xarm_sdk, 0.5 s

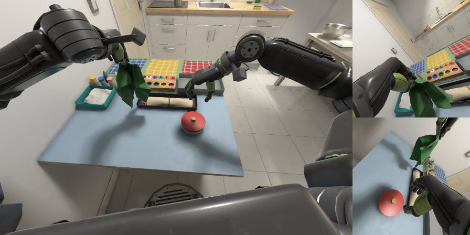R 433 -150 189, -1 0 -100, 41 91 0, 48, tips 15 15 125, 21 78 125, 4 79 125, -12 78 122, -28 81 109. L 532 112 311, 44 -2 -90, -90 -3 -44, 0, tips 12 -39 124, 21 -50 125, 3 -50 125, -13 -47 121, -28 -49 109. Base. Camera 96 -11 516, 60 -9 -79, -14 -99 0
right.set_servo_cartesian([433.1, -150.4, 189.2, -179.7, -0.3, 155.7])
right.set_gripper_position(426)
right.move_thumb(15.2, 15.5, 124.7)
right.move_index(20.9, 78.3, 125.1)
right.move_middle(3.9, 78.9, 125.1)
right.move_ring(-12.3, 78.5, 121.7)
right.move_little(-27.8, 81.1, 109.4)
left.set_servo_cartesian([531.7, 112.0, 310.6, -153.6, -1.9, -89.0])
left.set_gripper_position(0)
left.move_thumb(11.9, -39.5, 123.8)
left.move_index(21.5, -49.6, 125.4)
left.move_middle(2.5, -50.4, 124.9)
left.move_ring(-12.8, -46.9, 121.4)
left.move_little(-27.6, -49.1, 109.5)
base.move(0.0, 0.0, 0.0)

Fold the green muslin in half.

right.set_servo_cartesian([433.1, -150.7, 189.1, -179.7, -0.4, 155.8])
right.set_gripper_position(431)
right.move_index(21.0, 78.3, 125.1)
right.move_middle(4.2, 79.4, 125.3)
right.move_ring(-12.3, 78.5, 121.6)
right.move_little(-27.8, 81.2, 109.4)
left.set_servo_cartesian([536.0, 67.2, 322.6, -150.9, -0.1, -95.6])
left.move_thumb(20.0, -77.1, 102.7)
left.move_index(18.4, -27.2, 114.2)
left.move_middle(4.6, -40.5, 119.8)
left.move_ring(-12.6, -47.4, 122.0)
left.move_little(-28.0, -49.8, 109.4)
base.move(0.1, 0.0, 0.0)
